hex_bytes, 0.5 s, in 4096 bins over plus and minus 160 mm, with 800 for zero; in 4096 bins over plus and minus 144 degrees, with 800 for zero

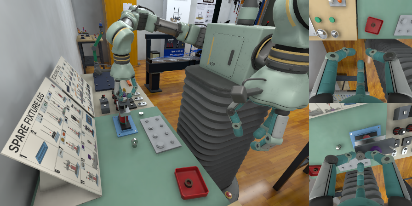R -121 304 567, -3 100 7, 34 -6 94, 27, tips 0 -22 146, 19 10 147, -19 11 147. L 217 214 236, 0 100 0, -79 0 61, 29, tips 0 23 146, 20 -11 146, -20 -11 146. Base. Camera 505, 2 51 86, 100 -4 0

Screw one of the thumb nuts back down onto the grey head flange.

7FF7FF7FD804801492CE5800800800800800800800800800800800800800800800CB6800800800800800800800800800800800800
